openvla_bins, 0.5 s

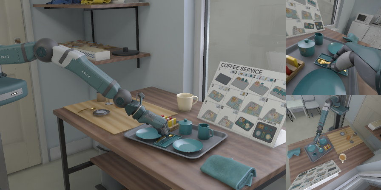R 92 166 1355, 39 73 56, 74 11 -66, 0, tips 15 36 125, 16 56 126, 6 44 69. Base. Camera 586, -2 -96 -29

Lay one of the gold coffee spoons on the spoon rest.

128 128 128 128 128 128 17 128 123 128 127 131 128 128 128 128 128 128 128
